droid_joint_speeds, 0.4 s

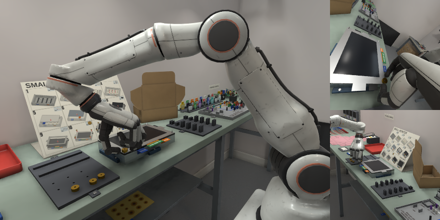R joints -32 28 80 -69 136 100, 517 189 39, -4 -4 -100, -48 -87 5, 13, tips 24 42 155, 24 91 157, 9 62 104, -14 58 90, -31 56 81. Torso joints 355. Base. Camera 11 531 339, 66 -71 -25, -73 -68 -2

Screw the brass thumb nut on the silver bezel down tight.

[-0.25, -0.65, 0.91, 0.09, -1.48, -0.40, 0.91, 0.000, 0.000, 0.000, 0.002, -0.002, -0.002, 0.000, 0.000, 0.000, 0.000, -0.002, 0.007, 0.002, 0.000, 0.007, 0.000, -0.002, 0.000, 0.001]
